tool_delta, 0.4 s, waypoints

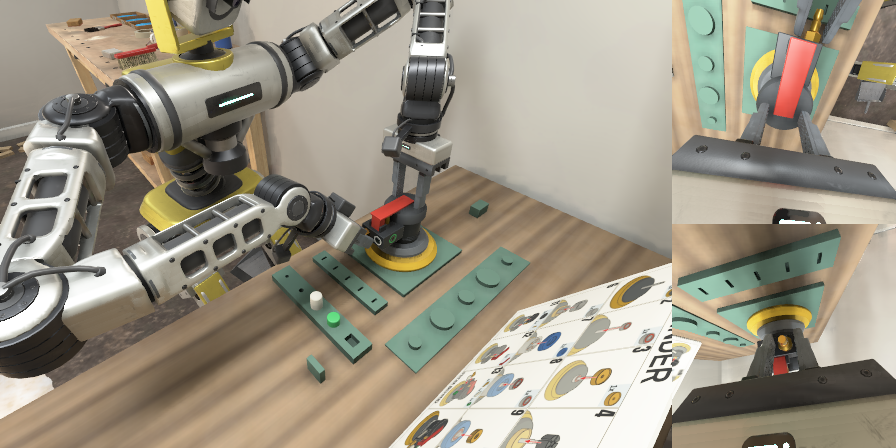R 37 425 490, 55 71 45, -64 0 77, 27. L 130 375 549, 0 100 0, -64 0 77, 42. Base. Camera 1289, -1 63 78, 100 1 0

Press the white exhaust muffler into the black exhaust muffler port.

R503498472501501499500 L500500507500500500499
